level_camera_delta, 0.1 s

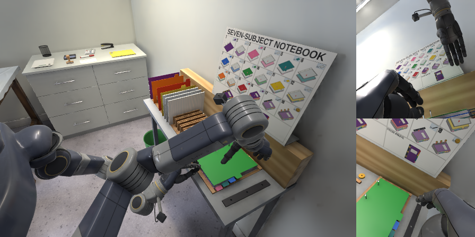R 184 414 367, -18 97 14, 89 10 43, 96, tips 15 -12 123, 21 106 124, 4 106 125, -13 107 122, -28 104 102. L 64 543 426, 91 15 39, -4 96 -28, 2, tips 14 -37 125, 21 -53 126, 4 -55 126, -12 -54 122, -27 -52 109. Base. Camera 594, 0 60 80, 100 1 0

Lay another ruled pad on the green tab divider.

R500500500 L473491534486494489511t500504500i500492500m500494500r500493500l500492500 B500500500
